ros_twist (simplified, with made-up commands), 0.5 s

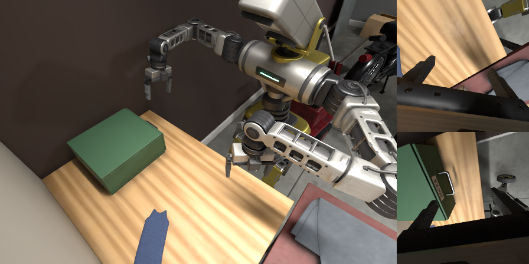R 328 -409 1003, 20 4 -98, -97 -16 -21, 110. L 347 140 1002, 0 0 -100, -77 64 0, 110. Base. Camera 693 331 1576, -43 -54 -72, -77 64 -2

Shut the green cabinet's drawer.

finished: true
